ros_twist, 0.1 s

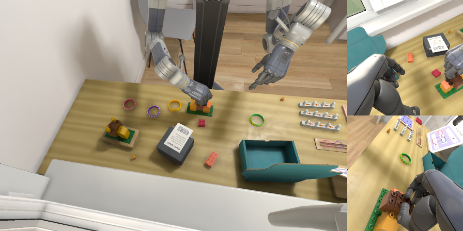R 401 -7 847, -1 13 -99, 14 98 13, 2, tips 18 35 104, 18 62 107, 6 43 74, -10 40 66, -21 39 60. L 389 176 1002, -7 -40 -92, -99 17 0, 48, tips 15 -4 124, 15 -90 126, 6 -44 74, -10 -40 66, -21 -39 60. Base. Camera 869 -10 1521, -48 -14 -87, -16 98 -7

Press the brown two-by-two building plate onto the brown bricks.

right_twist: {linear: {x: 0.005, y: -0.001, z: 0.044}, angular: {x: -0.44, y: 0.06, z: 0.00}}
right_gripper: {position: 0.007}
right_thumb: {thumb_x: 0.000, thumb_y: 0.000, thumb_z: 0.000}
right_index: {index_x: 0.000, index_y: 0.000, index_z: 0.000}
right_middle: {middle_x: 0.000, middle_y: 0.000, middle_z: 0.000}
right_ring: {ring_x: 0.000, ring_y: 0.000, ring_z: 0.000}
right_little: {little_x: 0.000, little_y: 0.000, little_z: 0.000}
left_twist: {linear: {x: 0.000, y: 0.000, z: 0.000}, angular: {x: 0.00, y: 0.00, z: 0.00}}
left_gripper: {position: 0.048}
left_thumb: {thumb_x: 0.000, thumb_y: 0.000, thumb_z: 0.000}
left_index: {index_x: 0.000, index_y: 0.000, index_z: 0.000}
left_middle: {middle_x: 0.000, middle_y: 0.000, middle_z: 0.000}
left_ring: {ring_x: 0.000, ring_y: 0.000, ring_z: 0.000}
left_little: {little_x: 0.000, little_y: 0.000, little_z: 0.000}
cmd_vel: {linear: {x: 0.000, y: 0.000}, angular: {z: 0.00}}
